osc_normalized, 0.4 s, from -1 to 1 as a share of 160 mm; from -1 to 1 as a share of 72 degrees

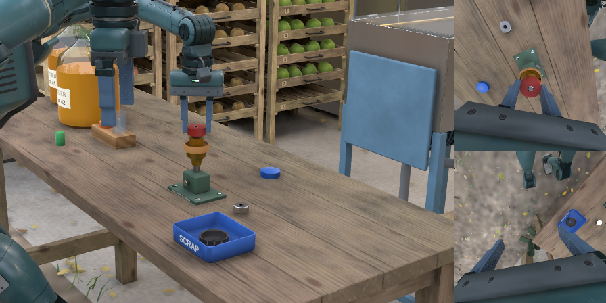R 353 -184 328, 1 0 -100, 0 100 0, 110. L 408 305 155, -1 0 -100, -100 -6 1, 39. Base. Camera 606 -1255 622, -8 95 -32, 100 9 1

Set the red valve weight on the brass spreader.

[0.000, 0.000, 0.000, 0.000, 0.000, 0.000, -1.00, -0.030, 0.029, -0.032, 0.000, 0.000, 0.000, 0.47, 0.000, 0.000, 0.000]
